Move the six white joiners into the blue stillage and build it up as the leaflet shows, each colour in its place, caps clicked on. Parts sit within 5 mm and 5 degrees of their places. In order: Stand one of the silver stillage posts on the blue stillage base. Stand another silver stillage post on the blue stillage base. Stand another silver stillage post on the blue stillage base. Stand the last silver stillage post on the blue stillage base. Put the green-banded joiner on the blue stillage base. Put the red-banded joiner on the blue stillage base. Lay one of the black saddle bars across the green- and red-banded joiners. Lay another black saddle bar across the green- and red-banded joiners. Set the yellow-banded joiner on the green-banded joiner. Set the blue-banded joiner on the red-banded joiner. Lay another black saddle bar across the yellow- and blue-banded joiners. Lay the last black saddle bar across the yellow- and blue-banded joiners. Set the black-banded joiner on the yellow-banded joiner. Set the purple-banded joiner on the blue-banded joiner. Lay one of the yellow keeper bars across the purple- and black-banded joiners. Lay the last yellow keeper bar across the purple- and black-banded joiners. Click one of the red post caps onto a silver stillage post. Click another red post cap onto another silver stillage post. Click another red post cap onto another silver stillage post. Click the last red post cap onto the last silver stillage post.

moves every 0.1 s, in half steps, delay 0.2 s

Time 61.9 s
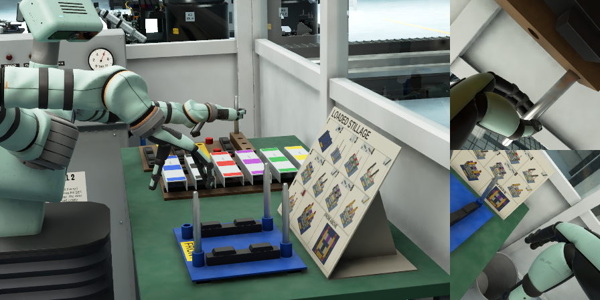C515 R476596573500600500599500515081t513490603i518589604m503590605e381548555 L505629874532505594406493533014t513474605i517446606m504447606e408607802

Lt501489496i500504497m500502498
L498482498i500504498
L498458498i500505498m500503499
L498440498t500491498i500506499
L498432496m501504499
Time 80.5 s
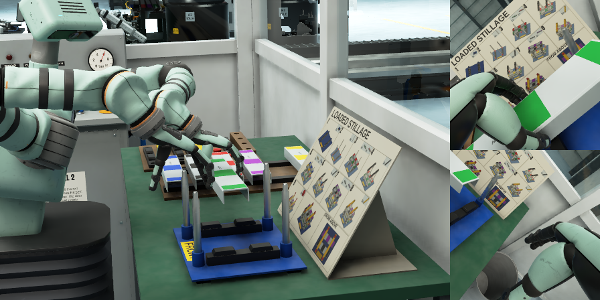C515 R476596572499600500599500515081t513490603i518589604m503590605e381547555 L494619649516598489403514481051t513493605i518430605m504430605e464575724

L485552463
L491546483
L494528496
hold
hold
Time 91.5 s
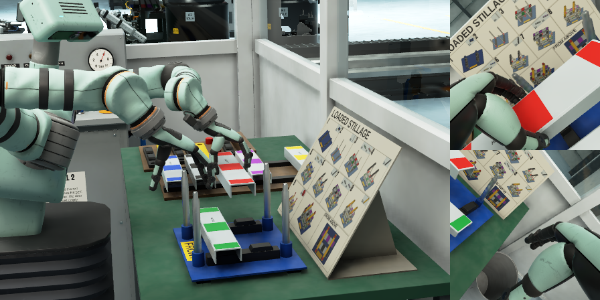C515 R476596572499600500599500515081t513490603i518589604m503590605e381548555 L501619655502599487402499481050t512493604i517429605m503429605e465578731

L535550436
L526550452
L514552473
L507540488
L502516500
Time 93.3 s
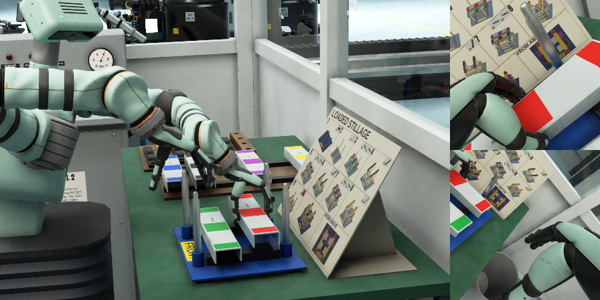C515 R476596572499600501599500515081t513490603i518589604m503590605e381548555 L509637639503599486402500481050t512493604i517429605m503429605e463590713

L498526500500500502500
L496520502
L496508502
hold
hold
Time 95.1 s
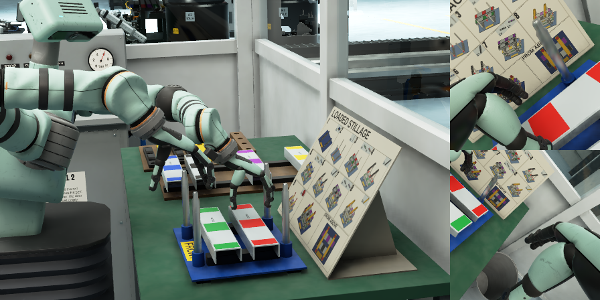C515 R476596572499600501599500515081t513490603i518589604m503590605e381548555 L509628641501599486402498481063t512499604i517423605m503423605e463587714

L472444586504500500500
L469464598504500500500
L467474602506500502500
L466480604506502502500
L466482604506502502500
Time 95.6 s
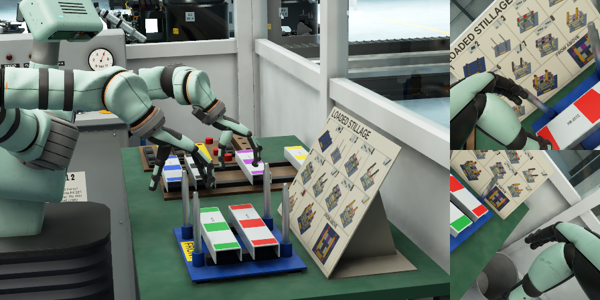C515 R476596573499600501599500515081t513490603i518589604m503590605e381548555 L501612664501599489402499482063t512499604i517423605m503423605e464575739

L468484606506500502500
L470488606506500502500
L474492606508500505500
L478496609e454508587
L482502607506500502500e447518588
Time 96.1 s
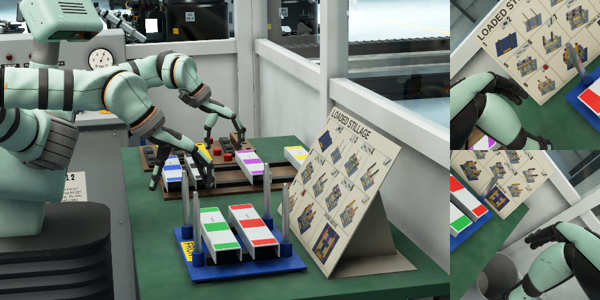C515 R476596572500600501599500515081t513490603i518589604m503590605e381548555 L494608693500600494401499483063t512499604i517423605m503423605e456571766

L486508609506502500500e440520584
L492512610506502502500e436526578
L496516608506500502500
L498522606506500500500
L500522606506500500500
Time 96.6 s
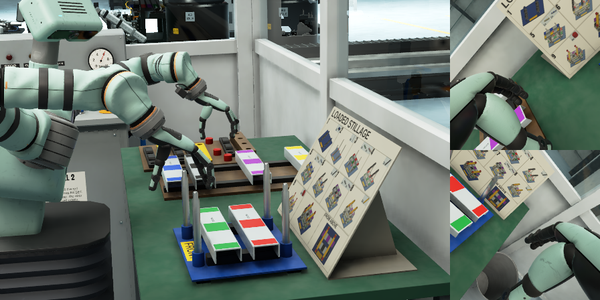C515 R476596573499600501599500515081t513490603i518589604m503590605e381548555 L491610720499600497401499484063t512499604i517423605m503423605e442576785

L500522606506500500500
L500522604506500500500
L500522604506502500500
L500522604
L500522604504500500500
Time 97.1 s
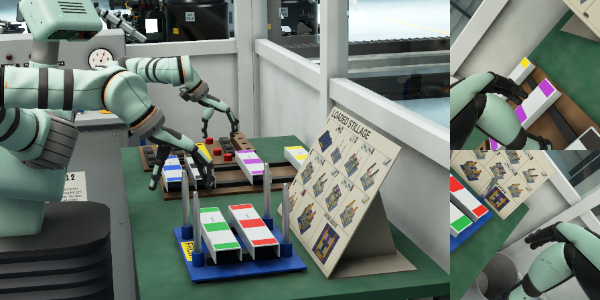C515 R476596573500600501599500515081t513490603i518589604m503590605e381548555 L492617749499600502401499485063t512499604i517423605m503423605e421580800

L502522604506500500500
L503522602506500500500
L501522602506500500500
L500522604506502500500
L500522604
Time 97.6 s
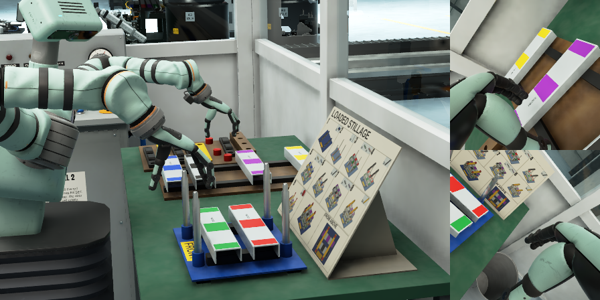C515 R476596573500600501599500515081t513490603i518589604m503590605e381548555 L492624778498600506401499486063t512499604i517423605m503423605e404578805

L501522602504500498500
L501522602506500498500
L501520602506500500500
L503520602506500500500
L503522602506502498500
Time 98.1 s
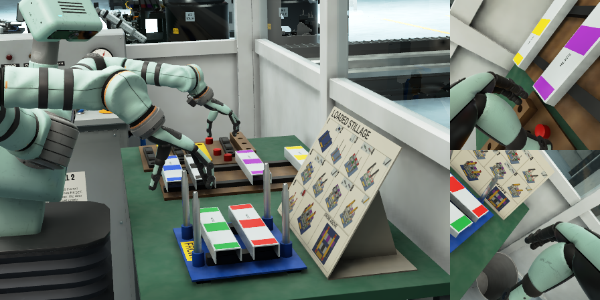C515 R476596573500600500599500515081t513490603i518589604m503590605e381548555 L493631808498599510401499487063t512499604i517423605m503423605e398578806

L503522602506502498500
L501522602506500500500
L501520594506500500500
L502518588
L502516580504500500500
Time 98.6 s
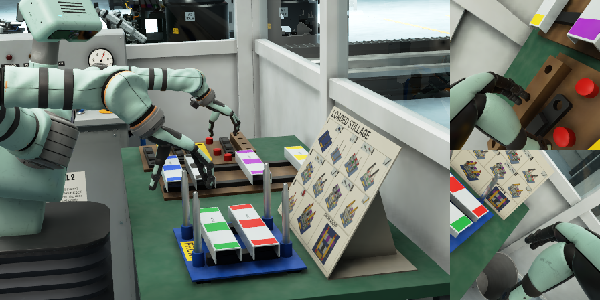C515 R476596573500600500599500515081t513490603i518589604m503590605e381548555 L494638837498599514401499488063t512499604i517423605m503423605e402585806

L503514566506500500500
L501508536
hold
hold
hold
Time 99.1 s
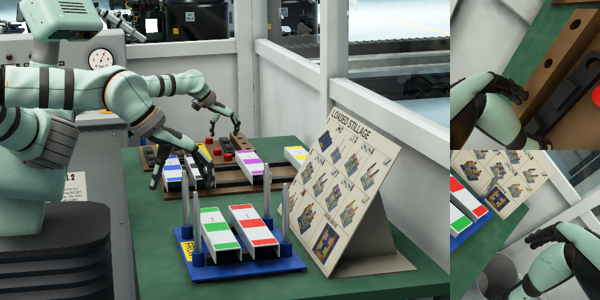C515 R476596573499600500599500515081t513490603i518589604m503590605e381548555 L494642854498599517401500488063t512499604i517423605m503423605e413593803

hold
hold
L500498496
L500496494
L500496494
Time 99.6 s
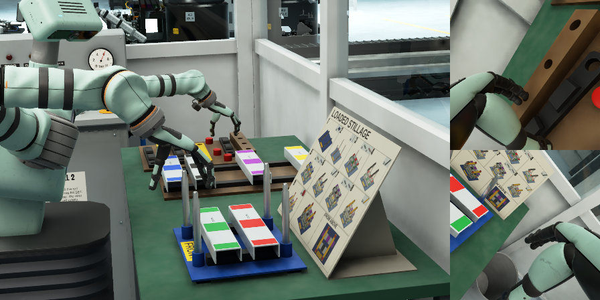C515 R476596573499600500599500515081t513490603i518589604m503590605e381548555 L494642854498598518401500488063t512499604i517423605m503423605e413593803

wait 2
Lt501499500m501501500
Lt501493500i500506500m501506500
Lt500488500i500511500m500512500
Lt500487500i500511500m500512500
Lt500488500i500511500m500512500
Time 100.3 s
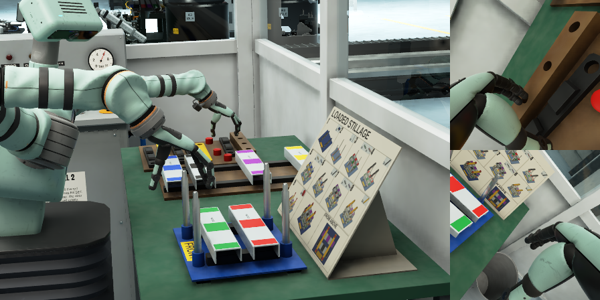C515 R476596573500600500599500515081t513490603i518589604m503590605e381548555 L495642853498598518401500488060t513497604i517424605m504425605e413593803

Lt500490500i500512500m500512500
Lt500491500i500512500m500512500
Lt500491500i500512500m500511500
Lt500490500i500506500m500506500
Lt500499499m500502499
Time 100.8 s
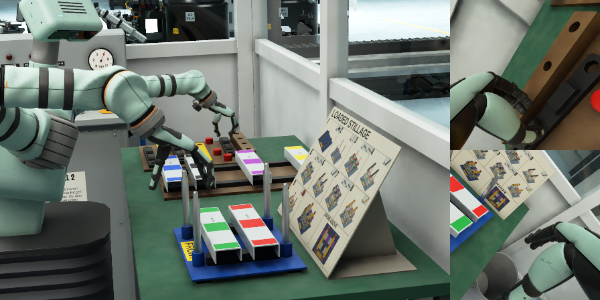C515 R476596573500600500599500515081t513490603i518589604m503590605e381548555 L495642853498598518401500488024t513480604i517443606m503444606e413593803

Lt500494498i500506498m500504499
Lt500497500i500502500m500501500
Lt500495499i500504499m500502500
Lt501490497i500506497m500503498
Lt500501500i500499500m500499500
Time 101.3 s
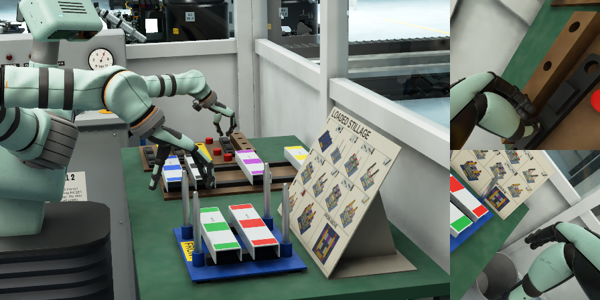C515 R476596573500600500599500515081t513490603i518589604m503590605e381548555 L495642853498598518401500488006t513471603i517453605m503452605e413593803

Lt500503502
hold
hold
hold
hold
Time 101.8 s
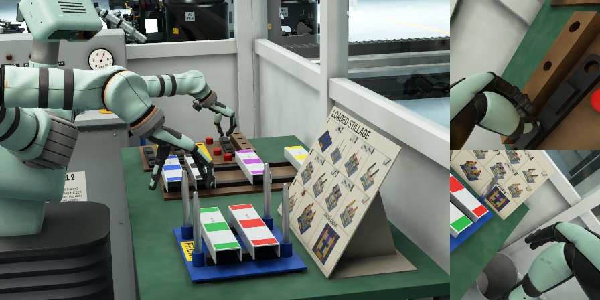C515 R476596573500600500599500515081t513490603i518589604m503590605e381548555 L495642853498598518401500488007t513471605i517452605m503451605e413593803

hold
hold
L496496500
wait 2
L498498500
L498510500
L500524498
L500528498
L500524500500502498500
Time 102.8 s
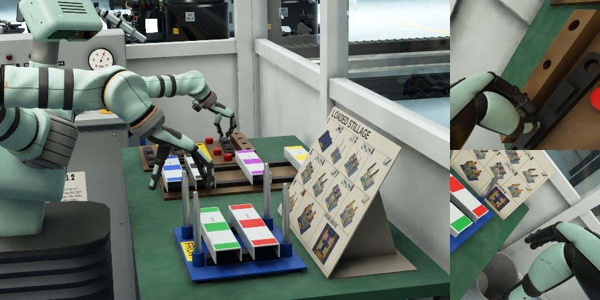C515 R476596573500600500599500515081t513490603i518589604m503590605e381548555 L495644854497598517401500488007t513471605i517452605m503451605e414595802

L500516500
L498508498500500500500
L494502498
L490502497i501499500
L482502499
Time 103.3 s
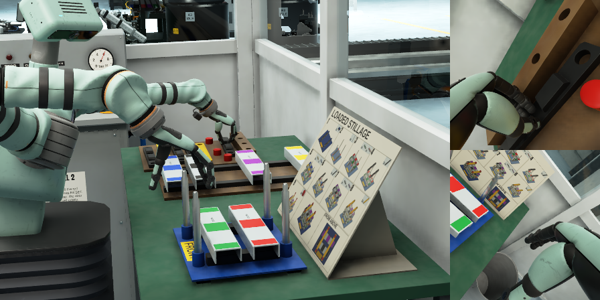C515 R476596573500600500599500515081t513490603i518589604m503590605e381548555 L495649854498598517401500489007t513471605i517452605m503451605e415598802

L474504498i501500500
L470504498
L472502496
L482498497i500501501
L492494499
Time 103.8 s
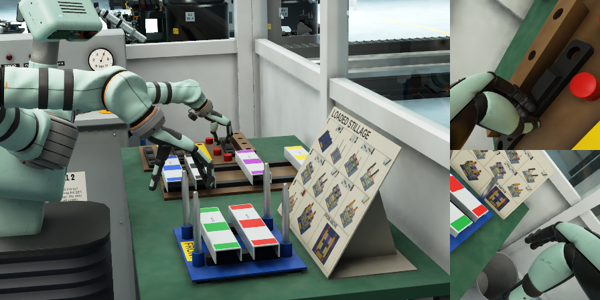C515 R476596573499600501599500515081t513490603i518589604m503590605e381548555 L491649853499598518401501488007t513471605i518450605m503451605e409596804

L496482500
L496472500
L496478498
Li500500499
hold
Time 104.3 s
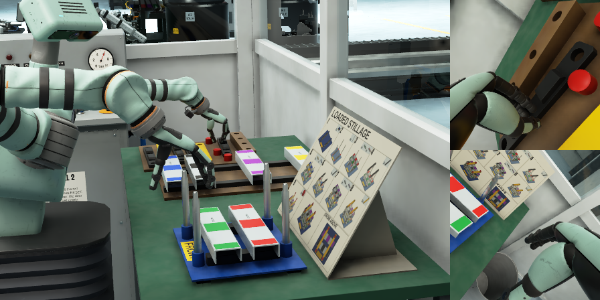C515 R476596573499600500599501515081t513490603i518589604m503590605e381548555 L489647853498598517401500489007t513471605i518451606m503451605e405594805

L500496500
hold
hold
L508504499
L520512499500502500500
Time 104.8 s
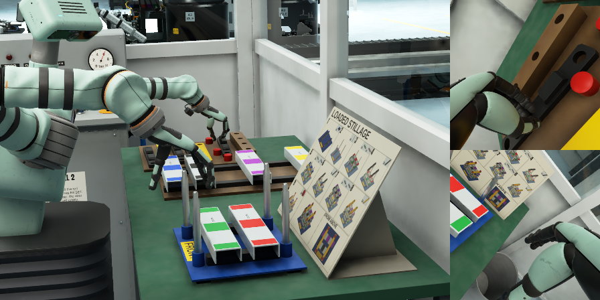C515 R476596573499600500599500515081t513490603i518589604m503590605e381548555 L489646853498598517401500489007t513471605i518451605m503451605e406594805

L524512500
L520510499
L510510499
L500510498
L494508500
